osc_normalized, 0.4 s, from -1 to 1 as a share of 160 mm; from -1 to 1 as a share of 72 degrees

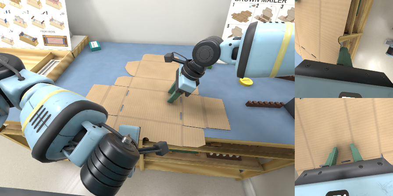R 548 -59 897, 4 36 -93, 100 -9 1, 40. L 361 62 864, 50 -3 -86, -86 6 -51, 0. Base. Camera 203 6 1268, 66 5 -75, 8 -100 0

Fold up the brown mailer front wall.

[0.000, 0.000, 0.000, 0.000, 0.000, 0.000, 0.28, 0.028, -0.002, 0.138, -0.001, 0.007, 0.000, 1.00, 0.000, 0.000, 0.000]
